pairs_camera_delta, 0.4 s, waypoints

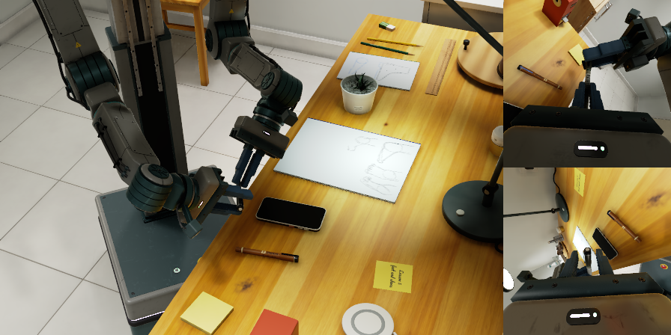R -22 69 1407, 77 15 62, -52 72 47, 34. L -21 26 1454, -40 91 -11, -84 -41 -36, 8. Camera 1889, -4 -76 -65

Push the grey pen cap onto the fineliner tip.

R: position x=+1 y=+0 z=+0 grip=-34 | L: position x=+0 y=+0 z=+0 grip=-8
